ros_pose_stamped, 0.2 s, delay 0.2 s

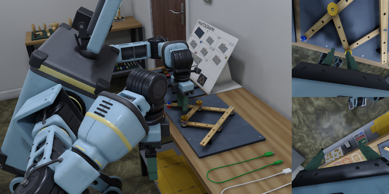R 349 -385 230, 0 0 -100, 0 100 0, 110. L 459 116 88, 0 -1 -100, 40 -92 1, 35. Base. Camera 386 -995 744, -6 88 -48, 100 3 -8
right_pose: {position: {x: 0.3492, y: -0.3845, z: 0.2303}, orientation: {x: 0.000, y: 1.000, z: -0.002, w: 0.001}}
right_gripper: {position: 0.1100}
left_pose: {position: {x: 0.4592, y: 0.1160, z: 0.0876}, orientation: {x: 0.979, y: 0.202, z: 0.000, w: 0.003}}
left_gripper: {position: 0.0351}
base: {forward: 0.0000, left: 0.0000, turn_left: 0.000}

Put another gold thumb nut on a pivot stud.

right_pose: {position: {x: 0.3491, y: -0.3837, z: 0.2306}, orientation: {x: 0.000, y: 1.000, z: -0.003, w: 0.001}}
left_pose: {position: {x: 0.4481, y: 0.2173, z: 0.0900}, orientation: {x: 0.939, y: 0.343, z: 0.000, w: 0.003}}
base: {forward: 0.0000, left: 0.0002, turn_left: 0.000}
